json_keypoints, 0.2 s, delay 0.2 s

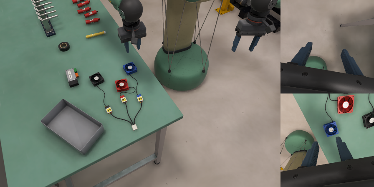R 539 -620 1039, -8 0 -100, 5 -100 0, 42. L 711 -162 1042, 19 -14 -97, -25 -96 8, 70. Camera 1213 -788 1720, -53 15 -84, 32 95 -3
{"right": {"points": [547.8, -620.0, 1158.7, 537.2, -589.3, 1039.1, 540.0, -651.1, 1039.0]}, "left": {"points": [687.9, -145.7, 1158.2, 699.6, -205.3, 1045.4, 722.2, -118.5, 1037.7]}}

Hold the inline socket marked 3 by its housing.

{"right": {"points": [604.1, -650.9, 1129.1, 586.8, -621.0, 1010.0, 591.5, -682.8, 1010.0]}, "left": {"points": [669.5, -214.4, 1136.3, 693.8, -268.9, 1028.7, 716.4, -220.2, 1022.7]}}
